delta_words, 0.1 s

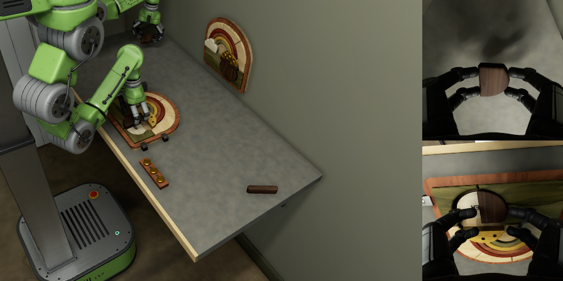R -181 944 1001, 0 100 0, -58 0 82, 47, tips 18 -31 132, 18 31 131, -18 31 131, -18 -32 132. L -193 934 1509, -12 99 2, 99 12 -4, 43, tips 19 30 132, 18 -28 130, -18 -28 130, -18 28 131. Base. Camera 984, 8 72 69, 99 -10 0

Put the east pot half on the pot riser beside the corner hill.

R right 33 up 1 away 20 cw 2 close 19t500511498i500489499m500489499r500511499 L right 4 down 1 near 65 tipnear 1 cw 6 close 15t500495498i500510496m500510497r500489495 B500500500
